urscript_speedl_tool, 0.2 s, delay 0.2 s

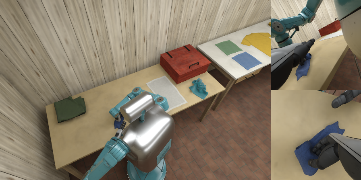R -210 1457 838, 9 58 81, -6 81 -58, 27, tips 15 27 125, 21 67 126, 4 71 125. L -154 1444 628, 38 85 35, -11 42 -90, 29, tips 56 -104 74, 27 -144 96, 4 -153 102. Base. Camera 2299, -3 78 62, 100 4 0

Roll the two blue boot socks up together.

speedl(in_tool([0.002, -0.020, -0.046, -0.32, 0.00, 0.03]), a=5) # right
rq_move(189) # right
set_thumb([0.000, 0.000, 0.000]) # right
set_index([0.000, 0.000, 0.000]) # right
set_middle([0.000, -0.008, 0.002]) # right
speedl(in_tool([0.000, 0.000, 0.000, 0.00, 0.00, 0.00]), a=5) # left
rq_move(177) # left
set_thumb([0.000, 0.000, 0.000]) # left
set_index([0.000, 0.000, 0.000]) # left
set_middle([0.000, 0.000, 0.000]) # left
set_base([0.000, 0.000, 0.00])
